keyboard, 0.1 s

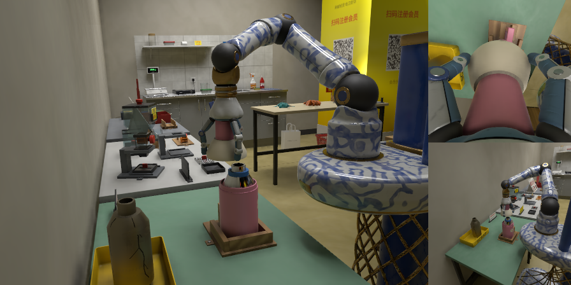R 28 214 845, -1 100 1, 100 1 -10, 106, tips 0 -62 147, 53 29 147, -53 30 147. Base. Camera 475, -1 22 98, 100 4 0

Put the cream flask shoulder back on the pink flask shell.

> d7 s5 x15
